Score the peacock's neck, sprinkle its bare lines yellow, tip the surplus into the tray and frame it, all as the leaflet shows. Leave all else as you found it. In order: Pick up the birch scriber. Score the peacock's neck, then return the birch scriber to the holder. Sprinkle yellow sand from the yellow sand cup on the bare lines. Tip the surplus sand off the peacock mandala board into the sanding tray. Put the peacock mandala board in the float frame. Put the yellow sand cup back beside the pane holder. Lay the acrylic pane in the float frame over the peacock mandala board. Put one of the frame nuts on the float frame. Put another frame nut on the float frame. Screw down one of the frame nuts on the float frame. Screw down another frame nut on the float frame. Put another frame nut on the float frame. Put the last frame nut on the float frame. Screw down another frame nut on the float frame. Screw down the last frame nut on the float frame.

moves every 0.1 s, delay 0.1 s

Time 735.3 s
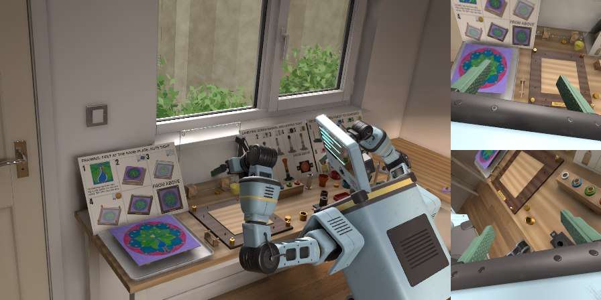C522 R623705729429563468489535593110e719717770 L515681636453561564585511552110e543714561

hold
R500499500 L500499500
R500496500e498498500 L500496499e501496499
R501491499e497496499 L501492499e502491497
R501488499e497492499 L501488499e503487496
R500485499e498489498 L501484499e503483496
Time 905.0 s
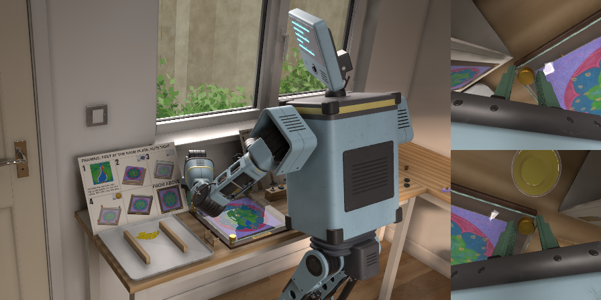C522 R546753741500600500540500592034e620680744 L487753702499600501598501480034e502704626

hold
R500501499500504500465 L500501500500505500466
R500501499500523500500 L500501500500524500500
R499501499500543500500 L500501500500545500500
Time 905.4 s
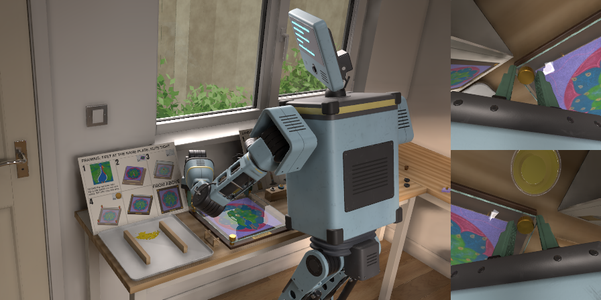C522 R546753741500600500545500589026e621681744 L487753702499600501597501475025e501703626

R499501500500553500500e500507496 L500501500500555500500
R499501500500555500500 L500501500500557500500
R500501500500556500500 L500501500499557500500e484485499
R500501500500555500500 L500501500499557500500
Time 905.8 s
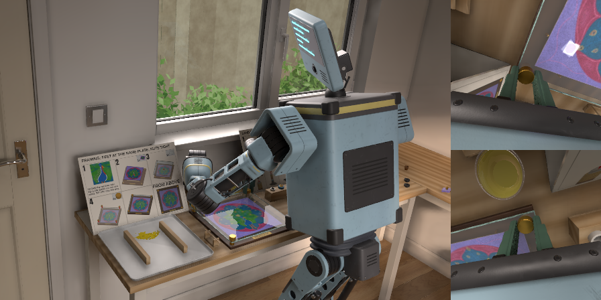C522 R546753741500600500594500534025e621685742 L487753702500600501550501414024e495698625

R500501500500555501500 L500501500500557500500
R500501500500556501500 L500501500500557500500
R501501500499556501500 L500501500499556500500
R501501500499557501500e502509493 L500501500499556500500
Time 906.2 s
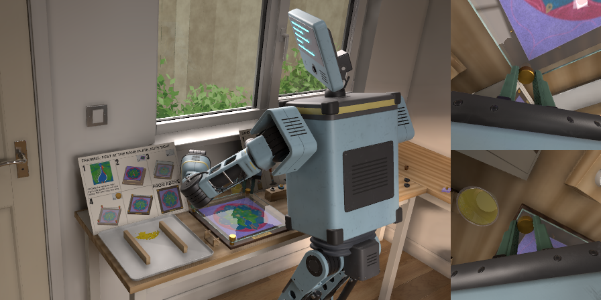C522 R545753741500600501590500456025e622689739 L487753702499600501469501405024e490693625

R501501500500556500500 L500501499499556500500
R501502500500556500500 L500501499499557500500e490487502
R501502500500556500500 L500501499499557500500
R502502500500556500500 L499501499499557500500
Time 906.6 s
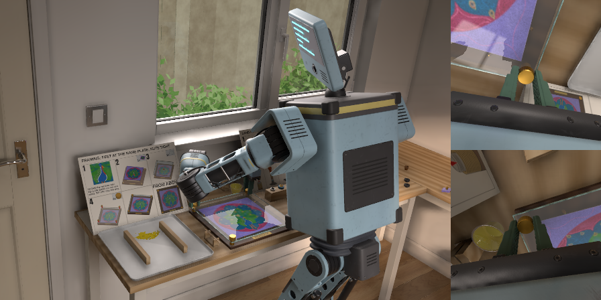C522 R545753741500600500530500405025e622693735 L487753702500600501409500459024e486687625

R502502500500556501500 L499501499499556500500
R502502500500556501500 L499501499500556500500
R502502500500557500500 L499501499500556500500
R502502500499557500500e499509488 L499501500500556500500e494489503
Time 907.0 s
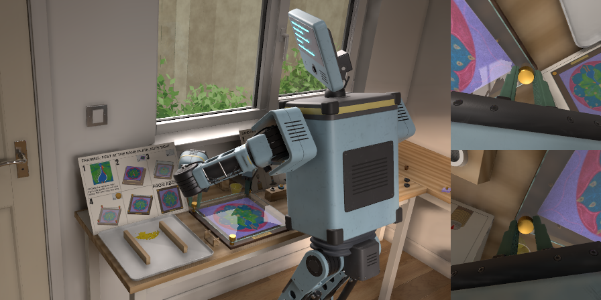C522 R545753741500600501452500412024e621698730 L487753702500600501408499540024e484684626

R502502499499556500500 L499501500500556500500
R501502499499555500500 L499501500500556500500
R501502499499556500500 L499501500500556500500
R501502500500557500500 L499501500500557500500
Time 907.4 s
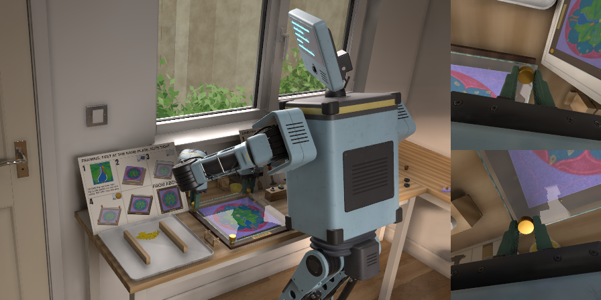C522 R545753741500600500404500473025e620701724 L487753702500600501467499595024e482680627

R501502501500558500500 L499501500500557500500
R501502501500557501500e497508484 L499501500499558500500
R501502500500556501500 L500501500500558500500
R501502500500557500500 L501501499500558500500e496490503
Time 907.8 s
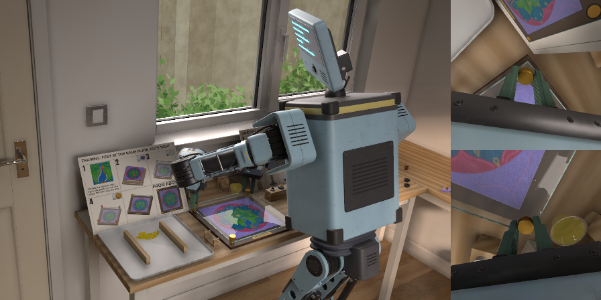C522 R545753741500600501414500551026e618704717 L487753703500600501548499588025e481677628

R501502499500557501500 L501501499500557500500
R500502499500553500500 L500501499500554500500
R500502499500535500500 L500501499499535500500
R499502499500515500500 L499501500499514500500
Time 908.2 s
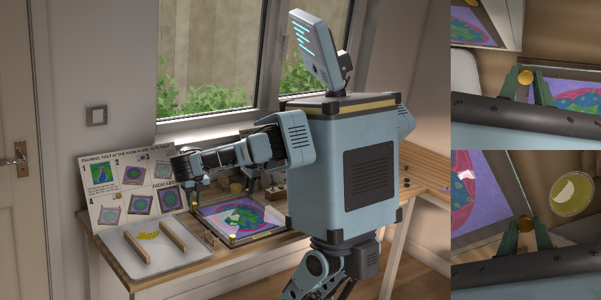C522 R546753741500600500472500596025e615706710 L487753702500600501595500530025e480674629

L499501500
hold
R500502500500501500535 L499501500500501500535
hold
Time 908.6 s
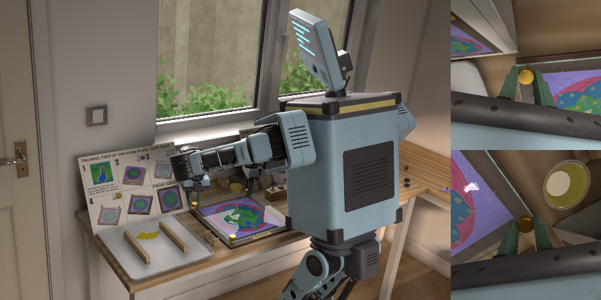C522 R546753741500600500477500597025e615706709 L487753702500600500597500525025e480674629

hold
R499502499 L502501501500501500500
hold
hold
